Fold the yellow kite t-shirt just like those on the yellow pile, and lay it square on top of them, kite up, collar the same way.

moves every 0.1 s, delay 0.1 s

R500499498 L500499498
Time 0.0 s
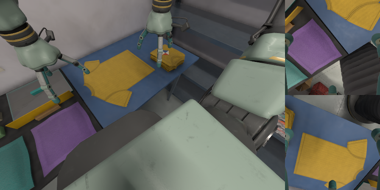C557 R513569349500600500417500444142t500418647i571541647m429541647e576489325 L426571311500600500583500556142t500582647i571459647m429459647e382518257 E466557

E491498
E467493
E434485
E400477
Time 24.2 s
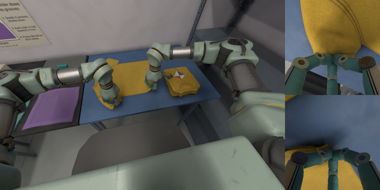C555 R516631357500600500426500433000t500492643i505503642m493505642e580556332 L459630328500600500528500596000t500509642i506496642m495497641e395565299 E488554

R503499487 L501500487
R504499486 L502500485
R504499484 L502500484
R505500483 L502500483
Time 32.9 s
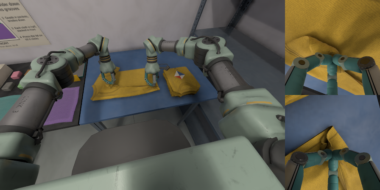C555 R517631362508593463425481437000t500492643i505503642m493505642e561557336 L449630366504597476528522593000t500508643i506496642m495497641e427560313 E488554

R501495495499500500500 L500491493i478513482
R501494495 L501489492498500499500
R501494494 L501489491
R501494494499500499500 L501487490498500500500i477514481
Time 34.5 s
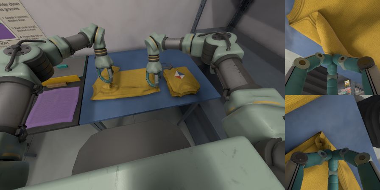C555 R519625355508591460424479438000t500492643i505503642m493505642e567553335 L451614354507594466529531591000t500508643i506496643m496497642e416550311 E488554

R502500489499500499500 L500509487497500499500
R502502490 L500513492497500499500
R501504492499500500500 L499515497497500499500
R501505495499500500500 L499516502497500499500
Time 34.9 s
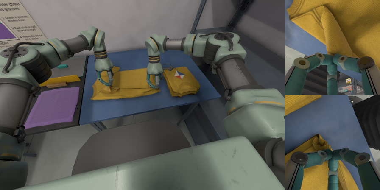C555 R520625352509591459424479438000t500492643i505503642m493505642e569553335 L451617351508593463529533590000t500508643i506496643m496497642e414551310 E488554

R500506498498500500500 L499515506497501499500
R500506501 L498514509
R499506503 L498514509498500500500
R499506503 L498514507498500500500
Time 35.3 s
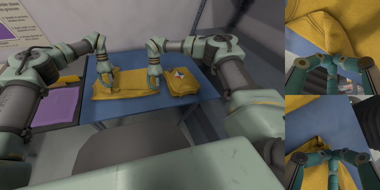C555 R520627351509590457424478439000t500492643i505503642m493505642e568554335 L450622353509591460530536588000t500508643i506496643m496497642e419555311 E488554

R499505504 L499513506498500500500
R499505503499500499500 L499512504498500499500
R499504503 L499511502
R499504502 L499510501498500500500
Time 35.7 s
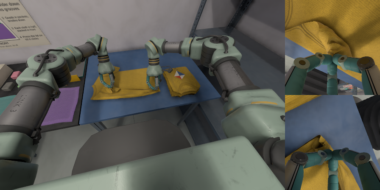C555 R519629353509590457424478439000t500492643i505503642m493505642e567556335 L450626355509590458530538587000t500508643i506496643m496497642e427559313 E488554

R499503501 L499508500
R499502500 L499506499499500500500
hold
hold
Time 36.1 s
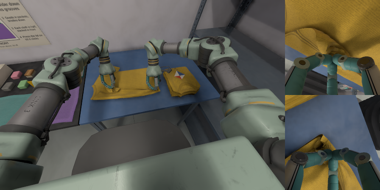C555 R519631354510589456424478439000t500492643i505503642m493505642e565557335 L450630357509589455530540586000t500508643i506496643m496497642e434562314 E488554

hold
hold
hold
hold
R500497498 L500495493
